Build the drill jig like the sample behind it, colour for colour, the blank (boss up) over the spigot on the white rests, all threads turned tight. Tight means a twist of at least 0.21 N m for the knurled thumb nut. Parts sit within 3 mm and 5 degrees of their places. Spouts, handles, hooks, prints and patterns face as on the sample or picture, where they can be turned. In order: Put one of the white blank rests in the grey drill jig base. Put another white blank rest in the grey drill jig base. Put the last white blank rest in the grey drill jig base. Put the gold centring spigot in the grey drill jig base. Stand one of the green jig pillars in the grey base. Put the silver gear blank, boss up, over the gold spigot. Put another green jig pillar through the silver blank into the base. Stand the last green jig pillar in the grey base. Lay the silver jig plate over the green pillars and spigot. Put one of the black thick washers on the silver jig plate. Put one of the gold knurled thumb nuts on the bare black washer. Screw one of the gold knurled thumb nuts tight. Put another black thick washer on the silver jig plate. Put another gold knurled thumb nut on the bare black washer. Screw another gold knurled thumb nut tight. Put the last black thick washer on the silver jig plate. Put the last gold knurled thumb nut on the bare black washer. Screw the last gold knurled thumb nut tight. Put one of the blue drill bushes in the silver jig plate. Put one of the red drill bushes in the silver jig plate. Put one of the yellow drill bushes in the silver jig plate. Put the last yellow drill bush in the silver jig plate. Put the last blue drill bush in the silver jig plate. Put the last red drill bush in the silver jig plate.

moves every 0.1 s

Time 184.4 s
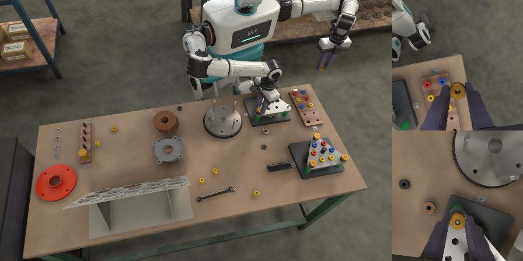C557 R575764450500600500470500595029e503678438 L653746501500600500599500514029e683699567

R499500500500553501500
R499500500500553501500
R499500500500552500500e503487507
R499500500500552500500
R499499500500552501500
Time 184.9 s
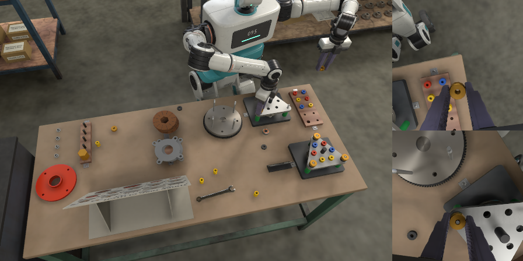C557 R575764450500600500563500578029e504672441 L653746501500600500599500514029e683700567

R499499500500552501500
R499499500500552501500e505486508
R500499500500552500500
R500499500500553500500
R500500500500553501500
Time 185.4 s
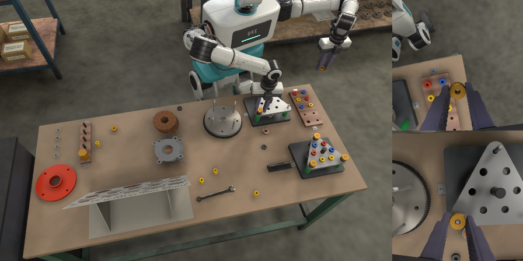C557 R575764450500600500600500492030e506666445 L653746501500600500599500514029e683699567

R500500500500553501500e509483512
R500500500500542500500
R500499500500521501500
hold
hold
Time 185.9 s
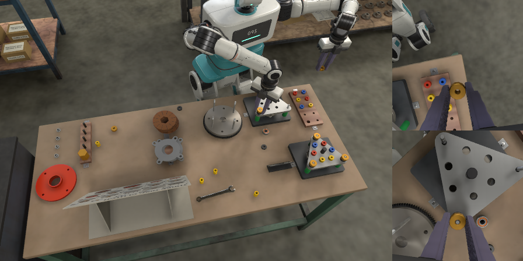C557 R575764450500600500580501440029e509660449 L653746501500600500599500514029e683699567

R500500500500501500510
R500500500500501500508
hold
hold
R500498500
R500492500
